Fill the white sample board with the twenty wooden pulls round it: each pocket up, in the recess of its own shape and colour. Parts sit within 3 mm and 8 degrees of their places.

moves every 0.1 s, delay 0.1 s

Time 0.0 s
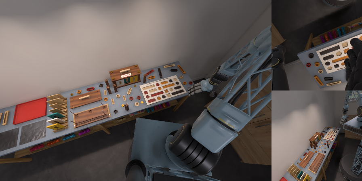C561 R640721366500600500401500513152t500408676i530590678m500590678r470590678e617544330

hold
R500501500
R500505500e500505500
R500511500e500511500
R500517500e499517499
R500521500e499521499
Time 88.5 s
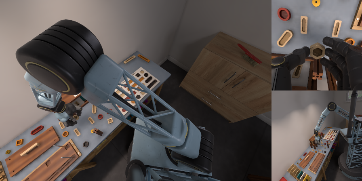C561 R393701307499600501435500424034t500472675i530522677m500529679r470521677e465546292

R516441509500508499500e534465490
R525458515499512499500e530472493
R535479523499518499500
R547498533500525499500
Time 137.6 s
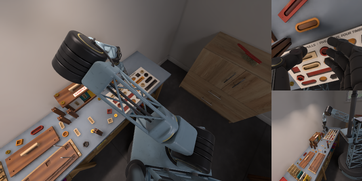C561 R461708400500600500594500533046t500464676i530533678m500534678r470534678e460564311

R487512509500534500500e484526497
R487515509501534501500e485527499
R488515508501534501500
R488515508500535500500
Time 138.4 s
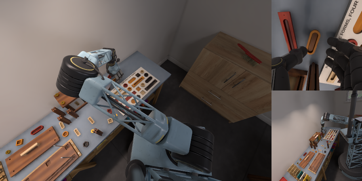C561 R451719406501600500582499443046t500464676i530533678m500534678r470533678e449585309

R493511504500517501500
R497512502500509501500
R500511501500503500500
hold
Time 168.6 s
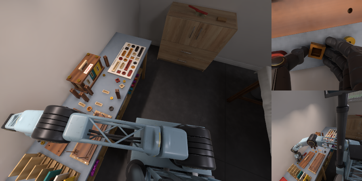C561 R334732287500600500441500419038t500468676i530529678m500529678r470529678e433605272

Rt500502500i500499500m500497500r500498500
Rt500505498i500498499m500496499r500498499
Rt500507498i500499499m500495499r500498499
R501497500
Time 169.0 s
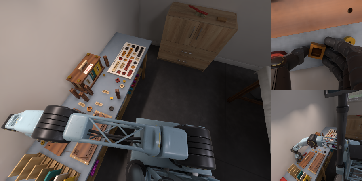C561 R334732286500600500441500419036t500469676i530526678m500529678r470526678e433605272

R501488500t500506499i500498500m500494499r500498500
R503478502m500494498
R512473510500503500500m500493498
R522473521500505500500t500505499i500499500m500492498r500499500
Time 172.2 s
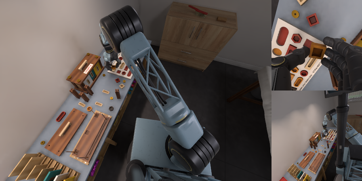C561 R450704427500600499400500490035t500471676i530523677m500529679r470523677e489564344

R543518556501508500500e521536534
R542518557501508500500e522540533
R541518556501507500500e523544533
R541518556501507501500e525548533
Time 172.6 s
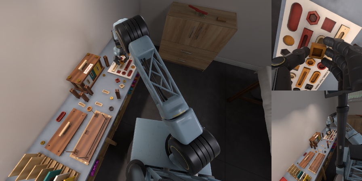C561 R467711450500600500400500501035t500471676i530523677m500529679r470523677e497579357

R539518554501507501500
R537516551501506500500
R531515543501505500500
R524514535501504500500
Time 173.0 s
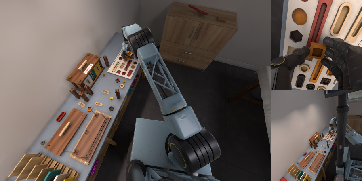C561 R482718472500600499401500510035t500471676i530523677m500529679r470523677e507600370

R514514522
R507515510501501500500
R501511502
hold
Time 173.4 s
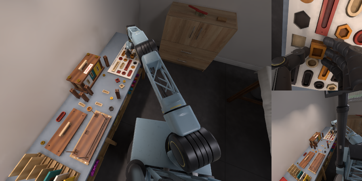C561 R489724481500600500401500514035t500471676i530523677m500529679r470523677e514618375

Rm500491498r500499500
R500500500
hold
R500500500500501500500
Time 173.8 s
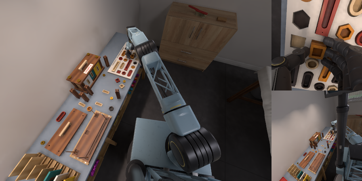C561 R489725482500600500401500514034t500471676i530523677m500529678r470523677e514618375

R500501499500503500500
R500501498500504500500
R500502498
R500501500
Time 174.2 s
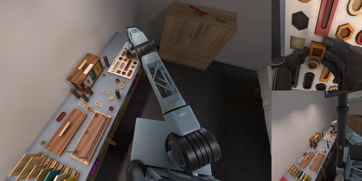C561 R489726481500600500402500518034t500471676i530523677m500529678r470523677e514618375

hold
hold
hold
Rt500503500m500494499
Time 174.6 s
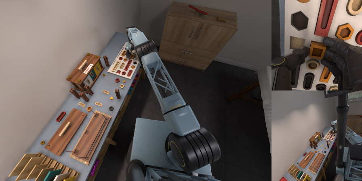C561 R489726481500600500402500518034t500471676i530523677m500529678r470523677e514618375

R501501499499500501500t500501500m500499500
Rt500499500m500501500r500501500
R501501500500500500500i500501500
R500500500t500499500i500502500m500501500r500502500
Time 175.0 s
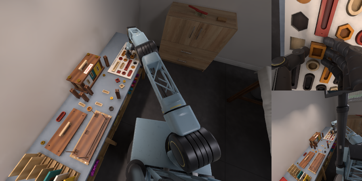C561 R489726481499600499402499518037t500470676i530524677m500530679r470523677e515619375

Rt500499500i500502500m500501500r500502500
Rt500495499i500506500m500504499r500505500
Rt500495500i500510501r500507501
Rt500496500i500511501m500502499
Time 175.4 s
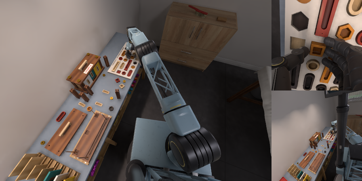C561 R489726481500600499402500518041t500468676i530526677m500532678r470527678e514619375

Ri500507501m500499500r500505500
Ri500501500
R500494499t500497500i500502500m500502500r500505500
R499484498t500493500i500505500m500506500r500507500
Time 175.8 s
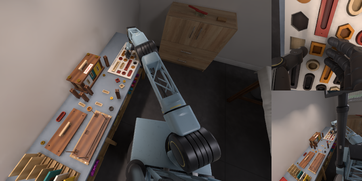C561 R489726481500600500402500518044t500465676i530534678m500533678r470532678e514619375

R492476492501498500500t500490500i500509500m500510500r500510500
R482475480500495500500t500488500i500511500m500511500r500512500
R470476466500492500500t500487500i500512500m500512500r500512500
R461475455500490500500t500487500i500512500m500512500r500512500e469441475
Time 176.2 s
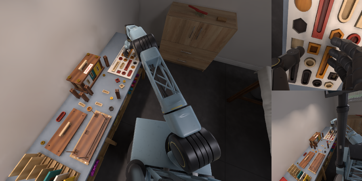C561 R485718476499600500401499514064t500456676i530543678m500543678r470543678e511607373

R456473449500488500500t500487500i500512500m500512500r500512500
R453473447499488499500t500487500i500512500m500512500r500512500
R454473448499488499500t500490500i500510500m500510500r500510500
R454473448499488499500t500493500
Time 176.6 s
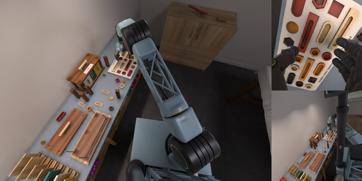C561 R467708456500600501400500498092t500441676i530557678m500557678r470557678e500584361

R453473448499488500500
R453474447499488500500e479466467
R454474448499488500500e480468466
R454474447499487500500e481471466
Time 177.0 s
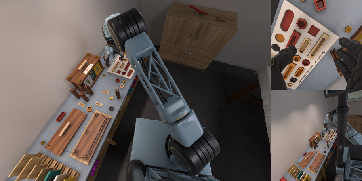C561 R449697435500600500402500481101t500437676i530561678m500561678r470561678e492567348

R454474448499487500500
R454475448499488500500
R453475448500488500500
R453477447500488500500
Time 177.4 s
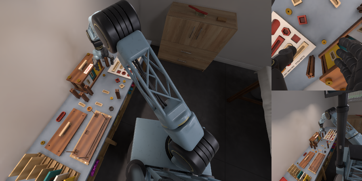C561 R431687414500600500407500464101t500437676i530562678m500561678r470561678e486556334

R452480446500488500500
R452482446499488499500e483489470
R452485446499487500500e482492470
R451489445499487500500e482496472
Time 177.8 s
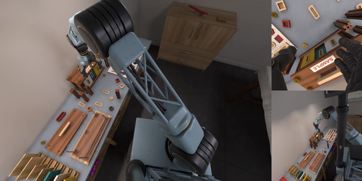C561 R412679392500600500414500449101t500436676i530562678m500561678r470561678e480549321

R452495445500487500500
R451500445500487500500
R451507445500487500500
R451511445500487500500
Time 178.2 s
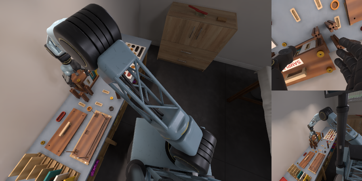C561 R393678370500600500425500434101t500436676i530562678m500561678r470561678e473548311

R452514445500488500500
R452516445499488500500e473519479
R454521447499488501500e472523479
R455527449500488501500
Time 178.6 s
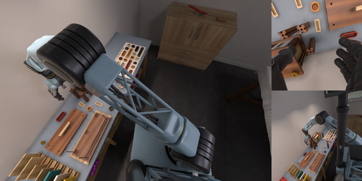C561 R373684347501600500437500422101t500436676i530562678m500561678r470561678e463555302

R459536453500489501500
R462545457500490501500
R466553462500491501500
R468556464500491501500
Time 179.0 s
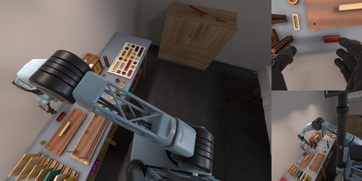C561 R357699329500600500450500413101t500436676i530562678m500561678r470561678e452567295

R473552469500493501500
R479545476500494501500
R487535486
R495526494
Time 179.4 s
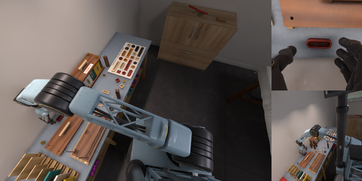C561 R347719317501600500458500409101t500436676i530562678m500561678r470561678e442586291

R499516499
hold
hold
R501499500
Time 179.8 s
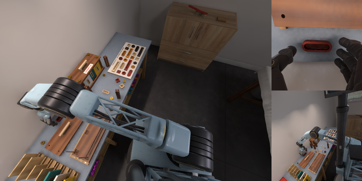C561 R346725316500600500459500409101t500436676i530562678m500561678r470561678e440592291

hold
hold
R500503500
R501507500e497505496
R501511500e497507496
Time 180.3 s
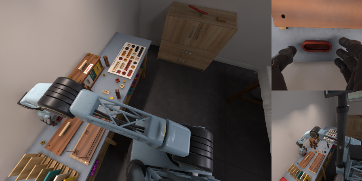C561 R346725316500600500459500409101t500436676i530562678m500561678r470561678e440592291

R500511499e497508498
R500511500
R501510500
R501508500
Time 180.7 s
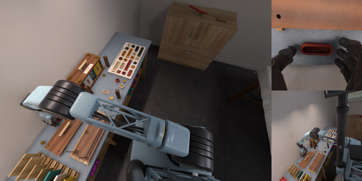C561 R346729316500600500459500409101t500436676i530562678m500561678r470561678e439595290

R501505500
hold
hold
hold
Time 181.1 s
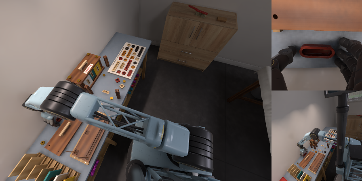C561 R347732316500600500459500409101t500436676i530562678m500561678r470561678e439597290

R500500500t500504500i500498500m500498500r500498500
R500500500t500507500i500495500m500495500r500495500
Ri500491500m500492500r500491500
Rt500506500i500495500m500495500r500495500
Rt500506500i500495500m500495500r500495500
